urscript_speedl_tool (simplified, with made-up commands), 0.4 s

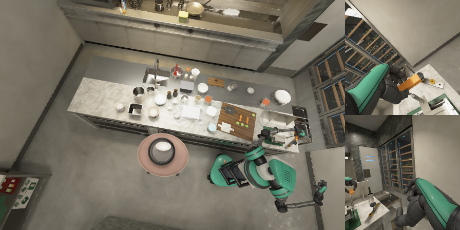R 1624 1608 -78, 12 55 83, 86 -48 19, 27, tips 17 18 107, 16 76 108, 6 44 74, -10 40 66, -22 39 60. L 1614 1661 415, 18 98 -2, -97 18 16, 20, tips 16 -29 124, 24 -64 125, 7 -64 125, -10 -42 56, -22 -42 51. Base. Camera 1925, 5 93 37, 100 -5 0

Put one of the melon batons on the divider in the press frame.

right: speedl(in_tool([0.000, 0.000, 0.000, 0.00, 0.00, 0.00]), a=5)
right: rq_move(183)
right: set_thumb([0.000, 0.000, 0.000])
right: set_index([0.000, 0.000, 0.000])
right: set_middle([0.000, 0.000, 0.000])
right: set_ring([0.000, 0.000, 0.000])
right: set_little([0.000, 0.000, 0.000])
left: speedl(in_tool([0.000, 0.003, 0.010, 0.00, 0.00, 0.00]), a=5)
left: rq_move(242)
left: set_thumb([0.000, 0.000, 0.000])
left: set_index([0.000, 0.000, 0.000])
left: set_middle([0.000, 0.000, 0.000])
left: set_ring([0.000, 0.000, 0.000])
left: set_little([0.000, 0.000, 0.000])
set_base([-0.001, 0.001, 0.001])
